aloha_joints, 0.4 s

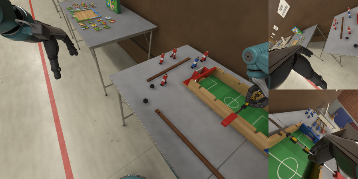R joints 83 44 -81 53 65 -114 150, 503 -492 103, 0 1 -100, -81 -58 0, 1, tips 15 38 124, 21 53 126, 4 55 125. L joints 86 59 -49 131 70 -102 61, 448 244 319, -3 0 -100, -100 0 3, 96, tips 15 12 123, 21 -106 124, 4 -106 125. Torso joints 270. Base. Camera 159 6 559, 63 5 -77, 8 -100 0
[1.494, 1.027, -0.858, 2.288, 1.223, -1.784, 1.071, 1.00, 0.015, 0.012, 0.123, 0.021, -0.106, 0.124, 0.004, -0.106, 0.125, 1.445, 0.773, -1.421, 0.922, 1.139, -1.982, 2.623, 0.01, 0.015, 0.038, 0.124, 0.021, 0.053, 0.126, 0.004, 0.055, 0.125, 0.270, 0.000, 0.000, 0.000]

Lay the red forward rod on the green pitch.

[1.493, 1.027, -0.858, 2.289, 1.223, -1.784, 1.071, 1.00, 0.015, 0.012, 0.123, 0.021, -0.106, 0.124, 0.004, -0.106, 0.125, 1.413, 0.750, -1.416, 0.872, 1.133, -1.944, 2.617, 0.00, 0.016, 0.044, 0.122, 0.020, 0.050, 0.124, 0.004, 0.053, 0.125, 0.270, 0.000, 0.000, 0.000]
